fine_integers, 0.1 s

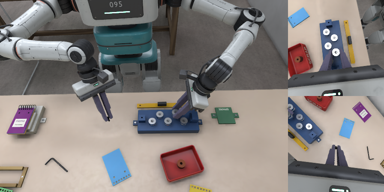R 493 -51 121, 32 13 -94, 58 -81 8, 9. L 455 216 65, -1 -41 -91, -100 4 0, 28. Base. Camera 851 111 730, -59 -3 -81, 2 100 -5
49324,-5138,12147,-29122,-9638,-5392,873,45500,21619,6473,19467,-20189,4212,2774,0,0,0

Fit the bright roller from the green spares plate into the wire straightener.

49323,-5132,12148,-29123,-9641,-5393,35,45500,21618,5874,19476,-20192,4206,6,-7,-4,0
